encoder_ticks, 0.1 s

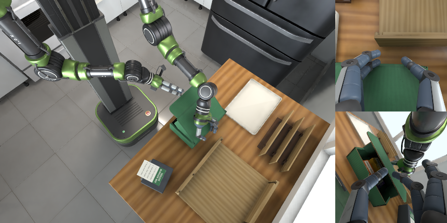R joints -49 -6 97 5 -45 36, 470 164 195, 87 46 -20, 39 -36 85, 40, tips 0 -16 146, 12 74 147, -12 9 147. L joints 0 20 61 48 -59 62, 702 157 91, 53 2 -85, 4 -100 0, 45, tips 0 31 145, 12 -31 146, -12 -31 147. Torso joints 817. Base. Camera 778 -176 993, -30 26 -92, 65 76 0
1488,1975,3154,2110,1535,2453,40,0,-16,146,12,74,147,-12,9,147,2052,2279,2741,2589,1381,2756,45,0,31,145,12,-31,146,-12,-31,147,817,0,0,2048

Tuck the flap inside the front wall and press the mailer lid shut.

1502,1989,3128,2125,1547,2432,40,0,-16,145,12,74,147,-12,8,147,2052,2279,2742,2589,1381,2756,45,0,31,145,12,-31,146,-12,-30,147,817,0,0,2048
